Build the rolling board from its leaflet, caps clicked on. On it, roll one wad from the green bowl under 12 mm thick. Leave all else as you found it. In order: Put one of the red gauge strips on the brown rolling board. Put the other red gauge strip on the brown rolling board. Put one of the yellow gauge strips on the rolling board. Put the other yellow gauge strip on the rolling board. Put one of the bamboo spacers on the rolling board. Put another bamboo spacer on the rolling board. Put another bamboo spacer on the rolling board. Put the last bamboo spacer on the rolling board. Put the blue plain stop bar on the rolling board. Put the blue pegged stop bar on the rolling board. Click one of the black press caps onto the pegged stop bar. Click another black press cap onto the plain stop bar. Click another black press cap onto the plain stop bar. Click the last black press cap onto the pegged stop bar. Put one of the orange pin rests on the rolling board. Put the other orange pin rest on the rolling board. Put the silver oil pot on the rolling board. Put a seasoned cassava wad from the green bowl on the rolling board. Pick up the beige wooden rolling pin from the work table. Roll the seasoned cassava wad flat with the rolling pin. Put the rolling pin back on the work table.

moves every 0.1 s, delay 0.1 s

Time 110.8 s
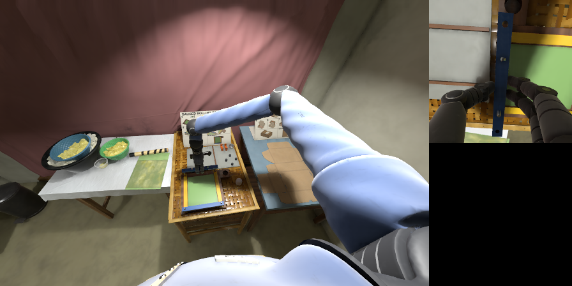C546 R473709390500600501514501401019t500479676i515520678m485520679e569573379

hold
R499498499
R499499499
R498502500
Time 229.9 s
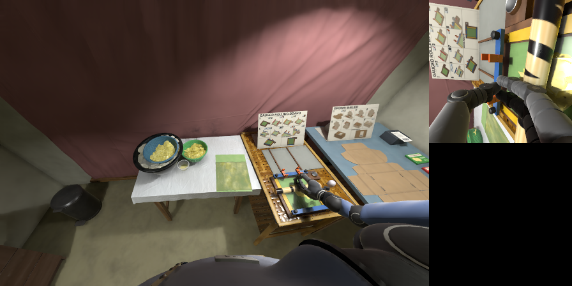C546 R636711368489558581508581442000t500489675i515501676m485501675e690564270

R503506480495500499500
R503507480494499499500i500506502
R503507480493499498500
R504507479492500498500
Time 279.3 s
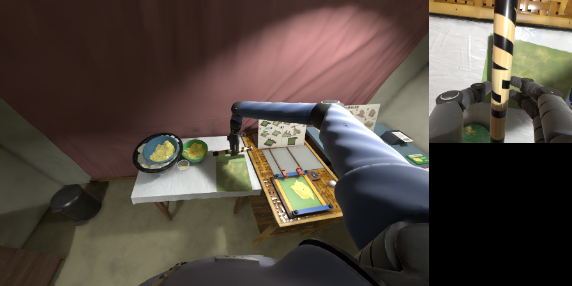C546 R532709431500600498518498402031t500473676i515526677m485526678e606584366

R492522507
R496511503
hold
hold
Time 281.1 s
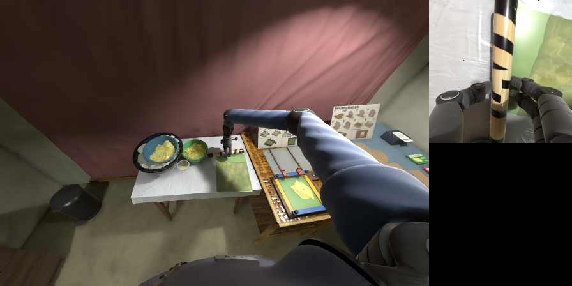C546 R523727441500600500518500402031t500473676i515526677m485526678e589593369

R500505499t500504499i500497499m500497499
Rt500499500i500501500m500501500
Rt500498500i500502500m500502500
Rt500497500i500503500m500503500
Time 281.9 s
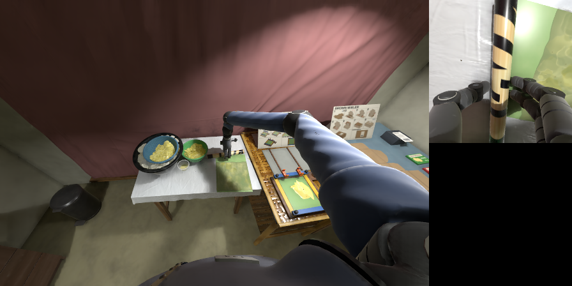C546 R522729441500600500518500402043t500467676i515532678m485532678e589594369

hold
hold
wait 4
R499497499
hold
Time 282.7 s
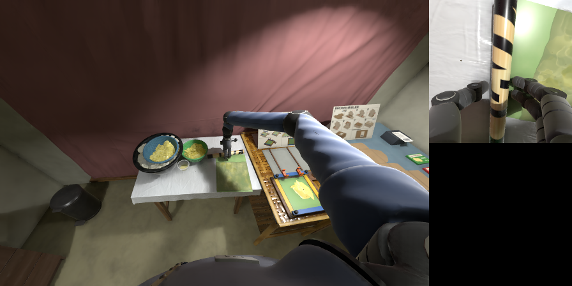C546 R522729441500600500518500402045t500465676i515533678m485533678e589594369

hold
hold
R500490498
R500480498
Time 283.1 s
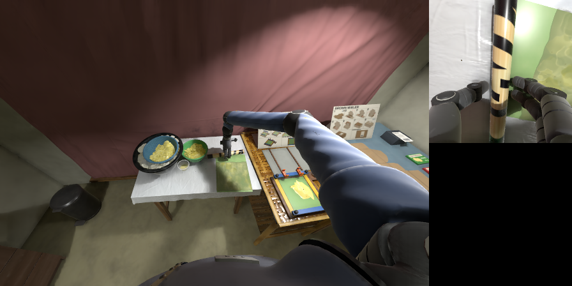C546 R522728441500600500518500402045t500465676i515533678m485533678e590593369

R501468496
R503462491
R507459485e521478500
R509460479
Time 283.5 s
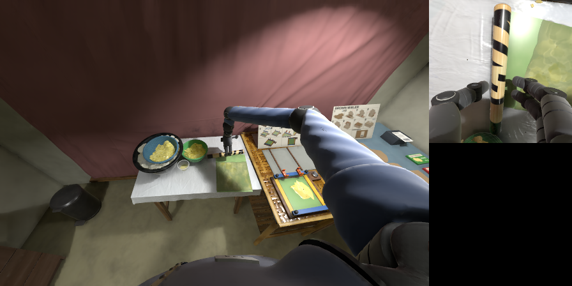C546 R524715439500600501518501402046t500465676i515533678m485533678e599585369

R511462476
R511465476
R508472480
R505481486e509486499
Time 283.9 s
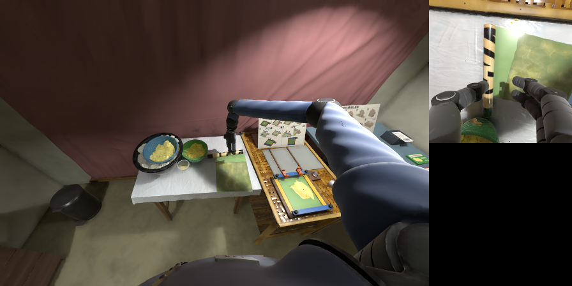C546 R528699429500600501518501402046t500465676i515533678m485533678e611577366

R502490492e501489502
hold
hold
hold
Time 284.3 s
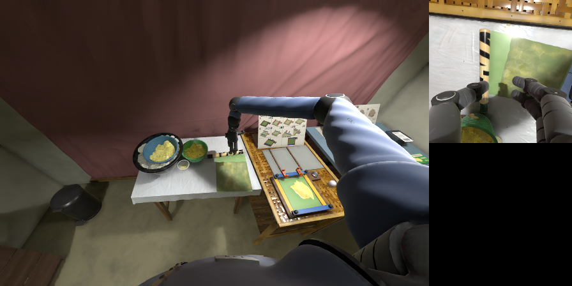C546 R529696427500600500518500402046t500465676i515533678m485533678e612574366

hold
hold
hold
hold
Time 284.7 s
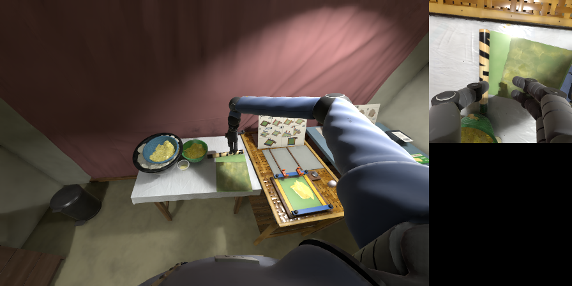C546 R529696427500600500518500402046t500465676i515533678m485533678e612574366

hold
hold
hold
hold
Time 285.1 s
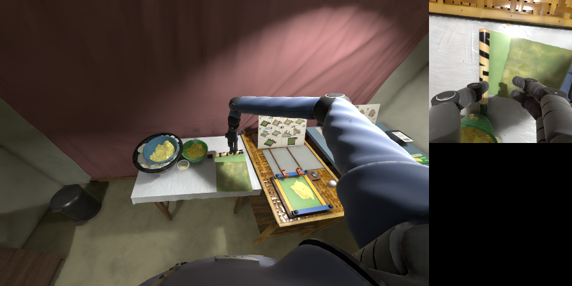C546 R529696427500600500518500402046t500465676i515533678m485533678e612574366

done
